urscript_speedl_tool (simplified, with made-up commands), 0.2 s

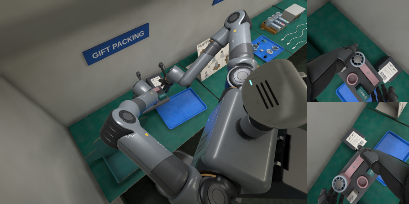R 25 844 573, -73 65 -22, 46 70 55, 28, tips 58 103 74, 33 143 97, 6 152 103, -22 143 98. L -18 843 549, 54 65 53, 71 -69 14, 30, tips 58 -103 74, 33 -143 96, 6 -156 96, -22 -146 94. Base. Camera 1838, 2 87 50, 100 -2 0

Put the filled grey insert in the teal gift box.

right: speedl(in_tool([0.000, 0.000, 0.000, 0.00, 0.00, 0.00]), a=5)
right: rq_move(184)
right: set_thumb([0.000, 0.000, 0.000])
right: set_index([0.000, 0.000, 0.000])
right: set_middle([0.000, -0.005, 0.004])
right: set_ring([0.000, 0.000, 0.000])
left: speedl(in_tool([0.000, 0.000, 0.000, 0.00, 0.00, 0.00]), a=5)
left: rq_move(178)
left: set_thumb([0.000, 0.000, 0.000])
left: set_index([0.000, 0.000, 0.000])
left: set_middle([0.000, 0.014, 0.028])
left: set_ring([0.000, 0.000, 0.000])
set_base([-0.009, 0.000, 0.00])
